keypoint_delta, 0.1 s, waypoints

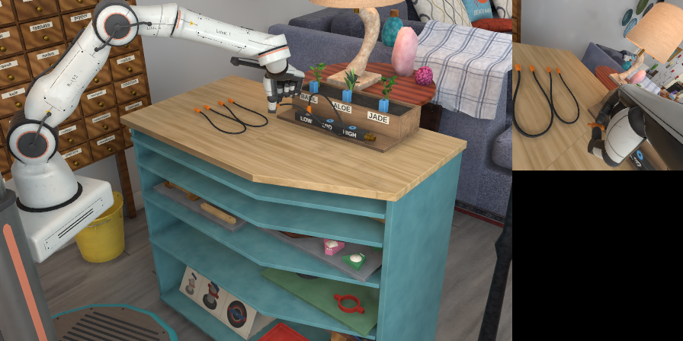R 30 663 1601, -5 99 12, 31 -10 95, 0, tips 25 50 154, 26 78 156, 9 64 88, -15 61 78, -32 60 71. Camera 738, -2 48 88, 100 5 0

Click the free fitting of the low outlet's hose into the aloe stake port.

R502477505537502492536499501t501512494i502489494m500500501r500501500l501500501
